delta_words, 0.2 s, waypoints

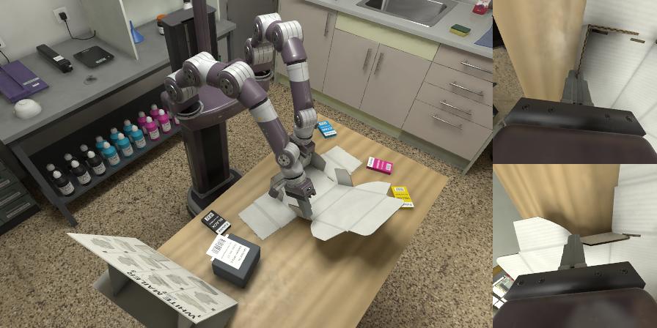R 193 909 596, 34 85 -39, -55 52 66, 0. L 191 927 843, -1 100 0, 64 0 -77, 3. Base. Camera 993, -1 74 67, 100 1 0

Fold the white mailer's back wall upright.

R left 17 up 9 away 20 tipaway 2 tipleft 2 L left 1 down 10 near 1 tipaway 0 close 2 B500500500
